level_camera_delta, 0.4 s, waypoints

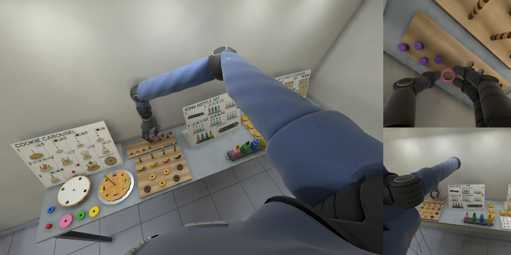R -259 827 601, 0 100 0, -57 0 -82, 26, tips 0 -25 176, 15 23 178, -15 24 178. Base. Head -15 50. Camera 886, 0 77 64, 100 -1 0

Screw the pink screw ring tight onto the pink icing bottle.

R583433482500448500485t500509498i500495498m500492498 B500500500 E501500
